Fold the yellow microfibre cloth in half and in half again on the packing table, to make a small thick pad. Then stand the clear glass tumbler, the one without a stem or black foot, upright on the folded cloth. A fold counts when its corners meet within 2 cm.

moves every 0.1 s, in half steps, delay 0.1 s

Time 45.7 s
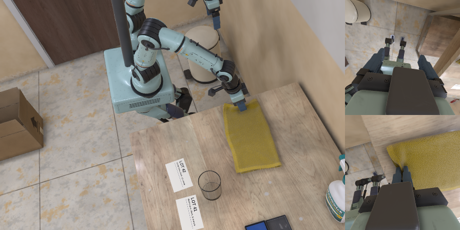C552 R513810483522597496517492402008e440712504 L493773581500600500523500403094e430711622

R499482493499500502500
R500454482496500500497
R504426463489500499500
R506408451488500498500
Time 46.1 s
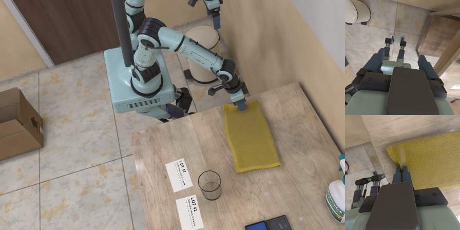C552 R513807482522598495517492402007e439711505 L493773581500600500523500403094e430711622

R509402432486500497500
R510404417486500497500
R510416404486500497500
R511432397486500497500
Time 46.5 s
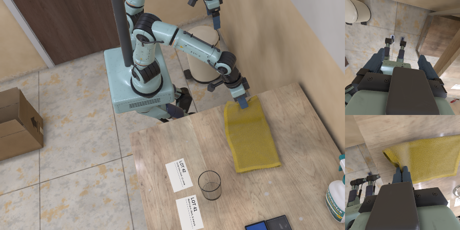C552 R514791472523597488517484403007e436709508 L493773581500600500523500403094e430711622

R512456396485500499500
R511476397485500499500
R511494406486500497500
R509504423488500498500
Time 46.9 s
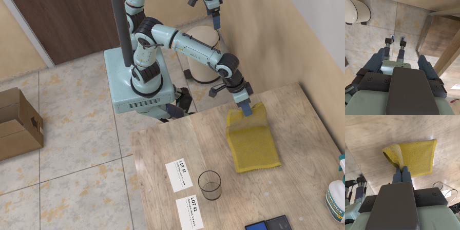C552 R516782454524595480517476404007e439711504 L493773581500600500523500403094e430711622

R506508451
hold
hold
R501500498
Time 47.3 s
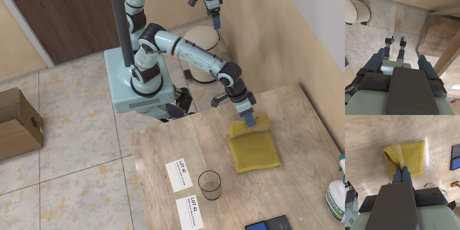C552 R517783444525594475517471406007e441714499 L493773581500600500523500403094e430711622

hold
hold
hold
hold
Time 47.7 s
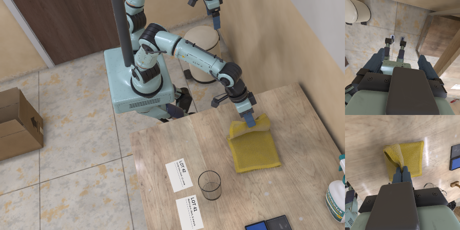C552 R517783444525594475516471406007e441714499 L493773581500600500523500403094e430711622

hold
hold
R501508485496500498500
R504520466494500499500
R506536451492500498500
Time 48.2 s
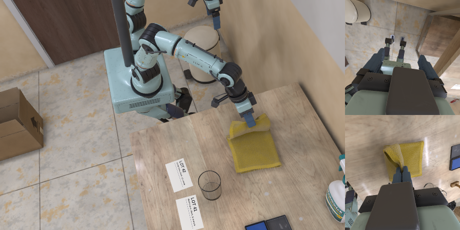C552 R518783444526593475516470406007e441714499 L493773581500600500523500403094e430711622

R508548443489500499500
R507560445488500498500e513526464
R506566451488500498500
R503566461488500496500
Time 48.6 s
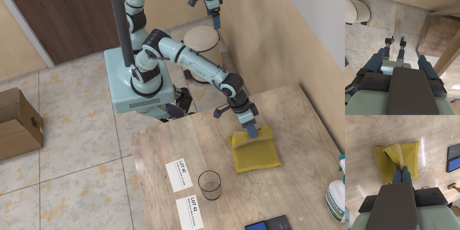C552 R519790435526592470516465408007e444718494 L493773581500600500523500403094e430710622

R503560472490500497500
R502540483
R501520494
hold
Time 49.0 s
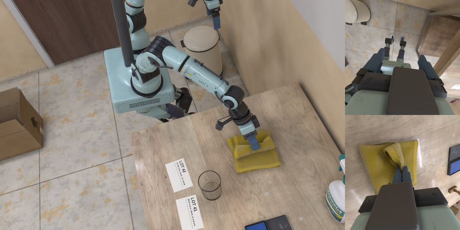C552 R519801429527590465516460410007e446722490 L493773581500600500523500403094e430710622

hold
hold
R500498496500500500540
R502494492500500500540
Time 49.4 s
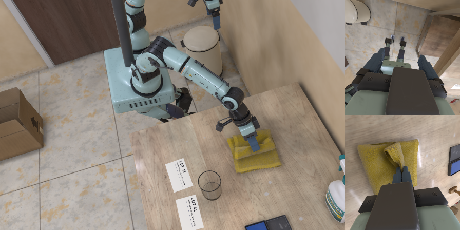C552 R519802429527589465516459410007e446722490 L493773581500600500523500403094e430710622

R502488488500500500540
R502482488500500500540
R501470489500500500540
R499462493500502500515
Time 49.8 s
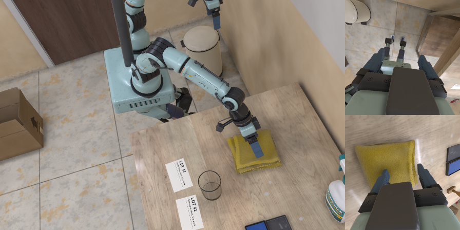C552 R520799427527589465516459410088e446722489 L493773581500600500523500403094e430710622

R497454494503506499500
R486452492506512497500
R466446482511522492500
R443442470515530490500
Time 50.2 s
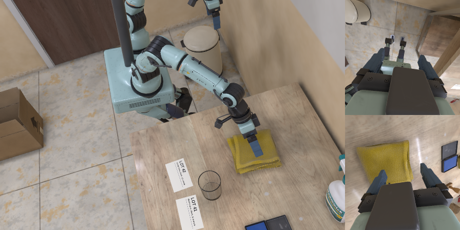C552 R518792426527590465511461408094e445721490 L493773581500600500523500403094e430710622

R424444460517536489500
R412450453519538490500
R406458450520538488500
R404466447520538488500
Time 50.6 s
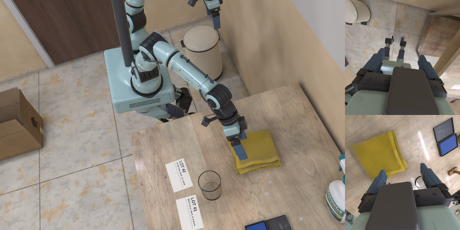C552 R505782419526592469489471405094e441718492 L493773581500600500523500403094e430710622

R402472446520538488500
R402478446520538488500
R400484445519538490500
R403490444519538490500
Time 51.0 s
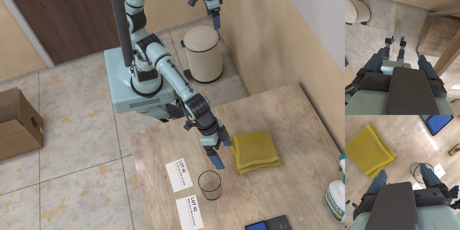C552 R489778410526593474466484407094e437717491 L493773581500600500523500403094e430710622

R407500444517536489500
R417510447517534489500
R441518457514526491500
R464522470510520494500
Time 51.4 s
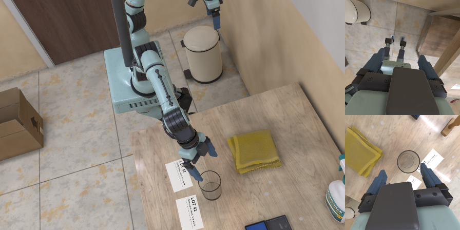C552 R473778400527594479446496416094e434720485 L493773581500600500523500403094e430710622

R484518483
hold
hold
hold
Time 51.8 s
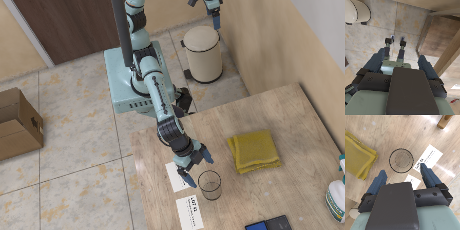C552 R470780397528594480441500419094e433723481 L493773581500600500523500403094e430710622

R518498509500500500460
R537498520500500500460
R563500536500500500460
R579506547500500500460
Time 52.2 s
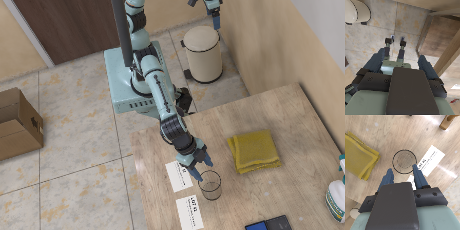C552 R474780399528594480441500419054e434722482 L493773581500600500523500403094e430710622

R595514555
R600524560
R598538559
R594550557
